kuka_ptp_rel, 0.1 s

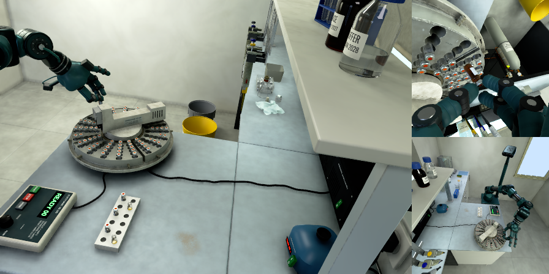R joints -19 52 46 54 44 -48, 831 57 1039, 48 -45 -75, 87 36 34, 1, tips 0 -12 144, 35 83 143, 12 10 147, -12 5 145, -35 83 143. Camera -46 -367 1525, 83 5 -55, 14 -99 11

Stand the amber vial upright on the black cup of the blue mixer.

PTP_REL {A1 0.57, A2 -1.37, A3 -0.05, A4 0.61, A5 0.94, A6 0.28}
GRIP(0.0)
